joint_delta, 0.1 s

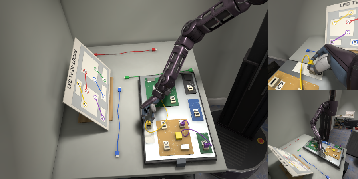R joints 13 44 -32 65 -15 -12 134, 540 -377 97, 61 44 -66, 58 -81 0, 6, tips 13 26 105, 13 51 105, 5 38 53, -8 36 47, -18 35 43. Torso joints 871. Base. Camera 1019 -71 1040, -50 -38 -78, -55 83 -6

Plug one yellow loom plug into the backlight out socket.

R500500500501500500500494t500516495i502486495m500500500r500500500l500500500 B500500500
